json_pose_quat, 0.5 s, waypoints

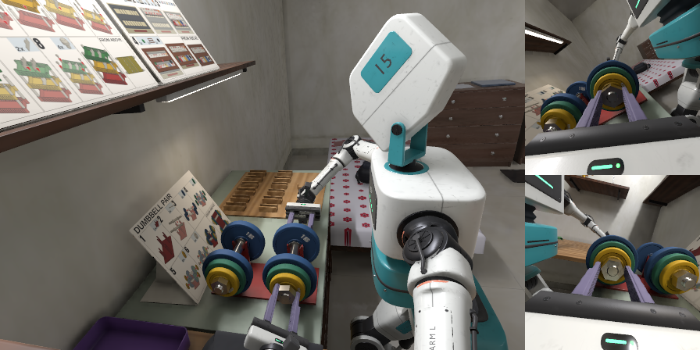R 368 -92 98, -1 100 0, 100 1 3, 57. L 362 187 100, 2 -100 -1, -91 -2 -40, 44. Base. Camera 220 764 695, 26 -88 -40, -97 -24 -10
{"right": {"position": [0.368, -0.092, 0.098], "rotation": [0.494, -0.489, -0.510, -0.508], "gripper": 0.057}, "left": {"position": [0.362, 0.187, 0.100], "rotation": [0.379, 0.393, -0.590, 0.595], "gripper": 0.044}, "base": [0.000, 0.000, 0.000]}

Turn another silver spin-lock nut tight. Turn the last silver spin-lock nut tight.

{"right": {"position": [0.367, -0.091, 0.098], "rotation": [0.372, -0.367, -0.604, -0.601], "gripper": 0.035}, "left": {"position": [0.362, 0.188, 0.101], "rotation": [0.463, 0.477, -0.526, 0.531], "gripper": 0.057}}
